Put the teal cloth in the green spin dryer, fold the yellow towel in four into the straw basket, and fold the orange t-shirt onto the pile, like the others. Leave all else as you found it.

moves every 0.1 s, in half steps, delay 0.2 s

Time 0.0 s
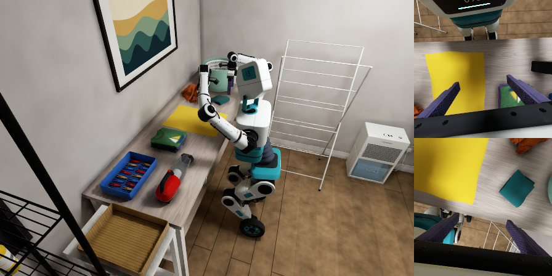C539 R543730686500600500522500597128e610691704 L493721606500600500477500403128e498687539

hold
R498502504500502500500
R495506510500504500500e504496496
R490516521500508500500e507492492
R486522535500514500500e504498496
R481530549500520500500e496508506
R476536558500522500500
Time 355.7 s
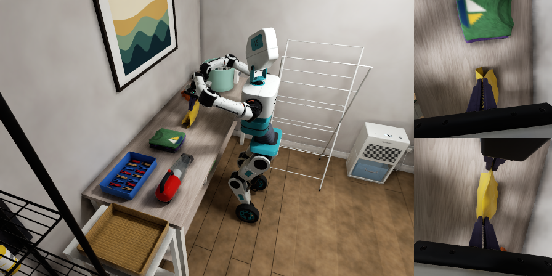C539 R481736655477597506409476533004e540679712 L469736622478597510409476533003e499666542

R535526486498500496500 L535526486500500498500
R535526486 L535526486
R535528486 L535528486498500496500
R537528489500500496500 L535528486
R535526488 L535526488
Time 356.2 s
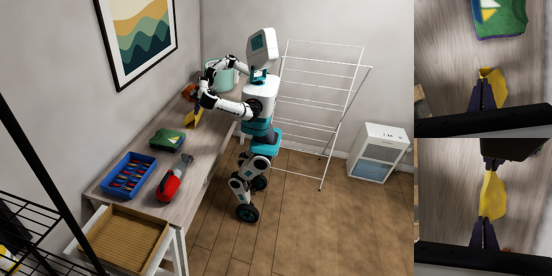C539 R492744651479598506409478534004e541682714 L480744618480598509408478533003e499668538

R533528488 L535526488498500496500
R533530488 L533530488
R531532490498500498500e500506502 L529532490498500496500
R529532490 L529534490498500496500
R529532490 L529534490498500494500e498504500
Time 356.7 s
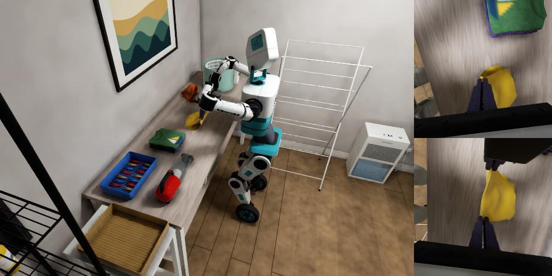C539 R500751648480598505408479534004e541685715 L488751616482598508408480533003e499670537

R529534490 L529534490
R529534490 L529532490498500496500
R529534490 L529534490498500494500e505480510
R527534490 L529534492498502494500e520442527
R529534490 L529532492498500494500e527432540
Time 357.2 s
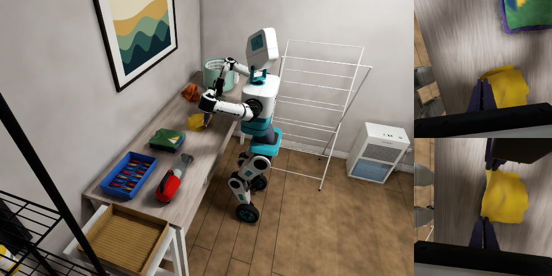C539 R508760646480598505408480534004e540688715 L496761613487599507407485534003e498669538

R527536490 L525534490496500494500e519452537
R525534490 L523534490497500492500e508476529
R519528493 L519528491499500492500e501490520
R514520495 L514520495498500494500e499494514
R508510497 L508510497
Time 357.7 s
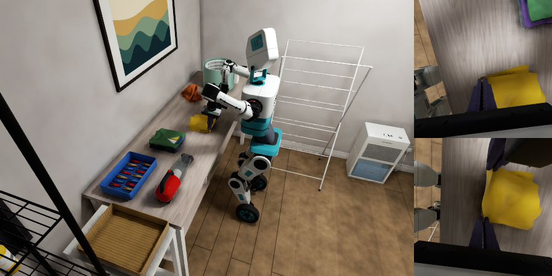C539 R514769643481598505408480534004e538693713 L502769610493600504406492534003e502658546

hold
hold
hold
L502500500500500500511e504492506
L506500500500500500523e509484513
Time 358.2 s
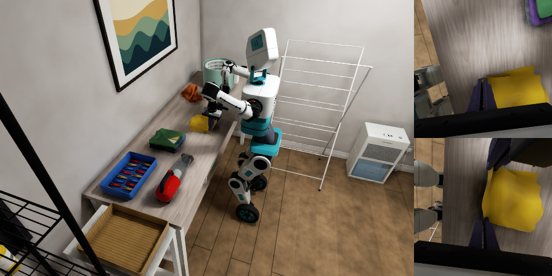C539 R516771643481598505408480534004e538693713 L503771610494600504406493534003e502658547

L508500499e511480515
L506500496e509484511
Le506490506
L500500500
hold
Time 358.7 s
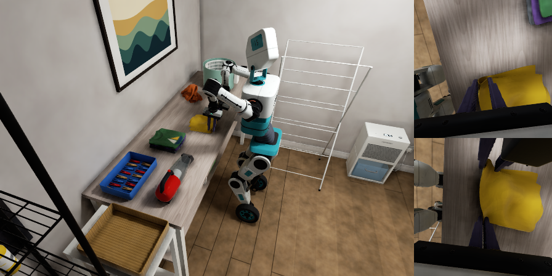C539 R515771643481598505408480534004e538693713 L505771609494600504406493534026e504654550

hold
L502478498498504498504
L502456496496508496505
L502440496494514494500
L500438500495518492510
L489456509496524494500
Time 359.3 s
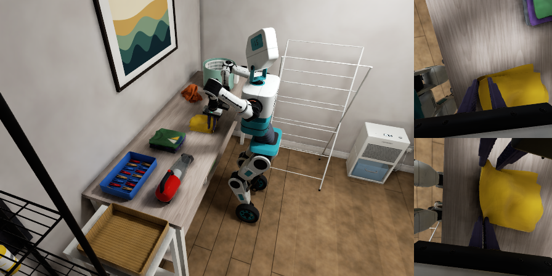C539 R516771643481598505408480534004e538693713 L505763609497600502408496540031e507653545

L481480519498528498505
L476496524498530500500
L474498526498532500505
L474496526500532500500
L474496524502530500505
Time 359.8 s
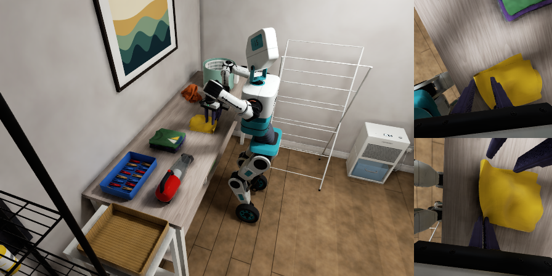C539 R516771643481598505408480534004e538693713 L500756614500600500422500563046e504655547

L474498524500530500500
L474498526500530502505
L474496526500530502500
L474496524500532500505
L474496524502532500500
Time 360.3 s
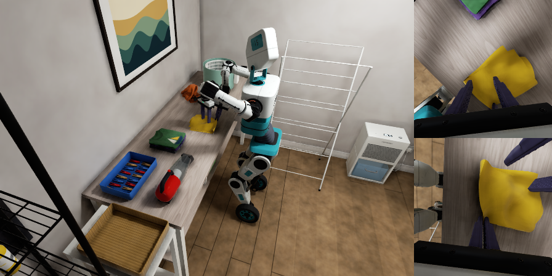C539 R515771643481598505408480534004e538693713 L494755620500600500441500581056e500659552

L474498526502530500505
L474496526500530500500
L474496526500530500505
L476498528500530502500
L480502531500530502505
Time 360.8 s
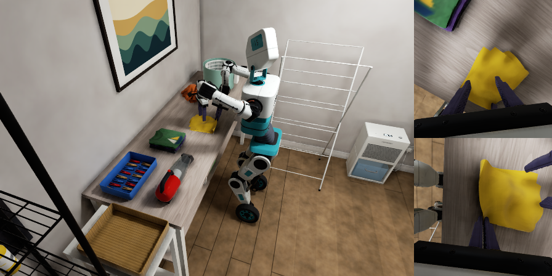C539 R515771643481598505408480534004e538693713 L486754628501600500470500595071e497663557

L485506539502530500500
L489510543502530500504
L493512546500532500500
L493512546500532502505
L491512545502530502500
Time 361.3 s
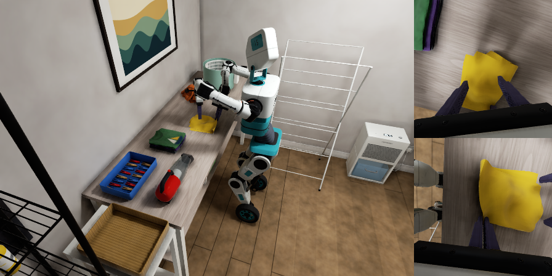C539 R515771643481598505408480534004e538693713 L482756637500600500496500600080e494668567

L491512545502530500504
L491512545500530500500
L491512545500530500504
L491512545502530500500
L491510543502530502503
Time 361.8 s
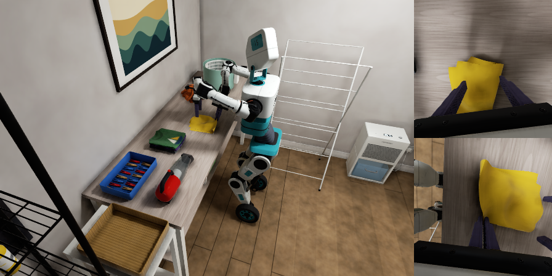C539 R515771643481598505408480534004e538693713 L480759650500600499525500597093e493674579

L493508538502526502500
L496508528500518500500
L497504514500510500500
hold
hold
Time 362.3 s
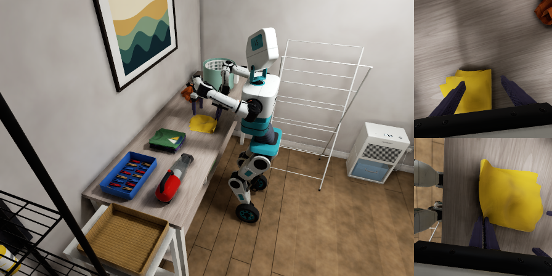C539 R515771643481598505408480534004e538693713 L479762659501600500546500589096e494679588

hold
hold
R504500500500500500514
R506500498500500500522
R506500498
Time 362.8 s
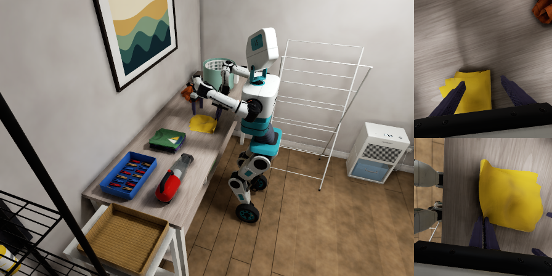C539 R516771643481598505408480534004e538693713 L478761659500600500547500588096e494679587

R506500498
hold
hold
hold
hold
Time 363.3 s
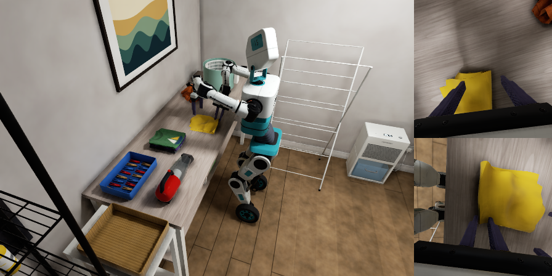C539 R517771642481598505408480534026e538693713 L479761659500600500547500588096e494679587

hold
R502490500500498500500 L495490484500502500496
R504476498500498498504 L490478465500504500490
R506462498500498494500 L486466449500506500500e497472450
R506456498500496494506 L484460439500508500484
R504456498500496494500 L483458433500510500500
R500458498500494494503 L483460431500510500495
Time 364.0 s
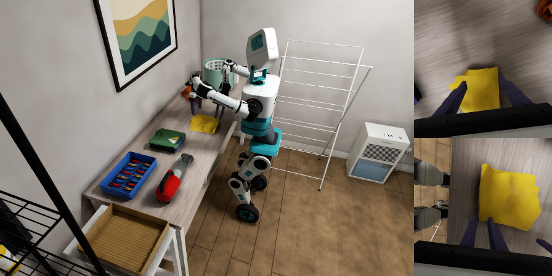C539 R518763642483598505407483532031e539690713 L476755649500600500551500586080e493674577

R488472499501490492500 L487470427500512500500
R474486500501486492503 L491480423498516500495
R464494499499484492500 L494486419498516500500
R460496499498482494503 L496490419498516498495
R460498499498482494500 L496490418498518498500
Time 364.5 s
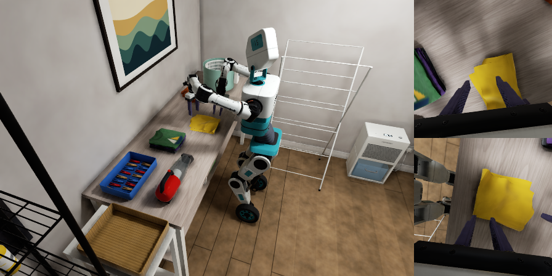C539 R513757642490599503403489522037e539688713 L472747629499600501561500579070e493671557

R460498499500482494500 L496490419500518500495e517500427
R460496501500482494500 L496488419500518500500
R460496501498482494505 L496488418498518500495
R460498501498484494500 L496490419498518500500
R458502497500482494500 L495492421498516498500
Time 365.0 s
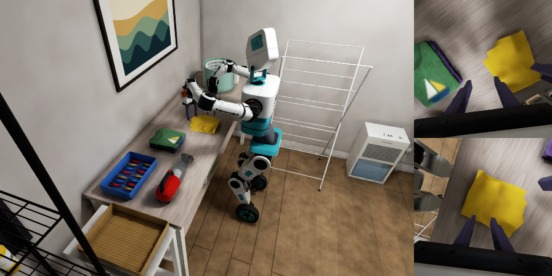C539 R502756642496600501400496505045e537691710 L471744607499600501574500567055e498672536

R449510490500480496500 L497492430498510498500
R439518486500480496504e481508455 L500496440498506500500
R431526481500478498500 L502498448
R427528477500478500500 L501500450500500500497
R427532477500478498500 L501500450
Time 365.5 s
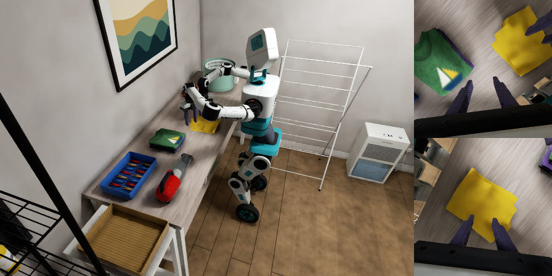C539 R488759639502600500401502486049e532694699 L471743589500600500580500560055e504676521

R429530477500478498503 L503500452
R439526480500480500500 L503500460
R453518485502486502500 L502500470e515504483
R474510492502492502500 L503500484
hold
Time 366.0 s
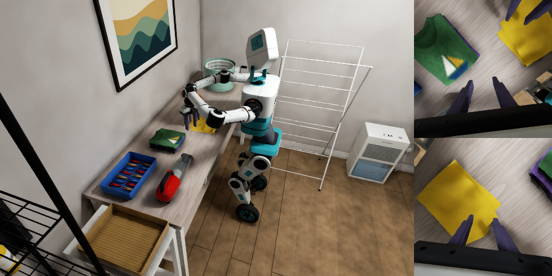C539 R471766634505600501405505468052e528699678 L471743577500600501580500560052e510680512

L500500500
hold
R498502500
R500508500
R504514500
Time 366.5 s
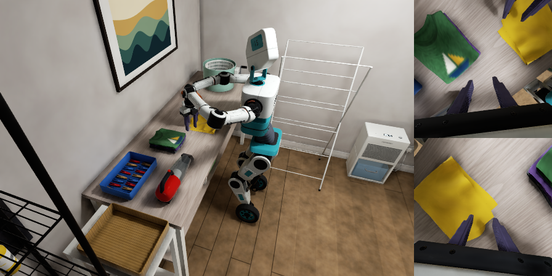C539 R470767634504600502406504467052e528700677 L471743576500600501580500560052e510680512

R504520502498502502500
R504526502
R504528502
R502526498
R500522500
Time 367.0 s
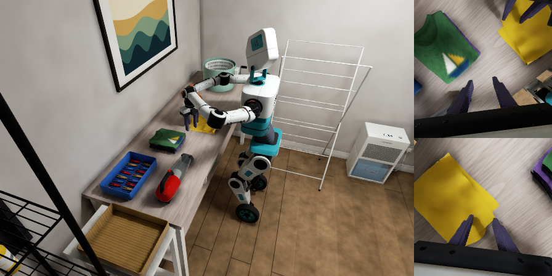C539 R471772634503600501405503468052e528703680 L471743576500600501580500560052e510680512

R500518500
R500510500
hold
hold
hold
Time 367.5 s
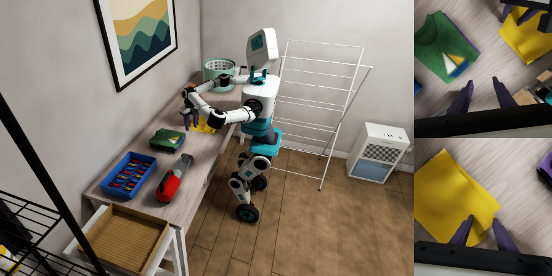C539 R471776634503600501405503468052e528705679 L471743576500600501580500560052e510680512

R500502500
R500506500
R500508500
hold
R500506500
R500508500500500500490
hold
R500506500
hold
